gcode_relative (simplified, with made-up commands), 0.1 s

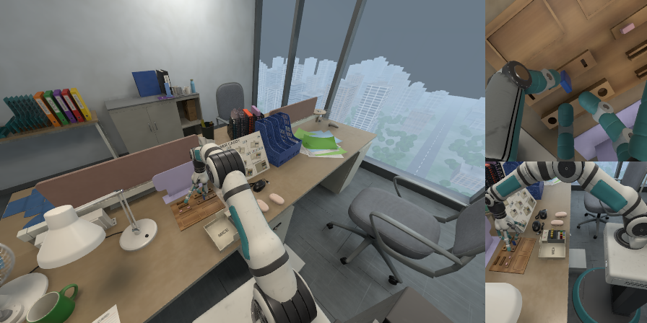R 702 -2 833, -12 9 -99, 99 10 -11, 30, tips 0 -23 146, 113 -37 129, 13 18 147, -14 18 147, -112 -37 129. Base. Camera 18 141 1550, 68 -42 -60, -52 -85 0

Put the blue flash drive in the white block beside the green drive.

G91 G1 X-0.5 Y0.4 Z-4.7 A0.0 B0.0 C0.0 S29.2
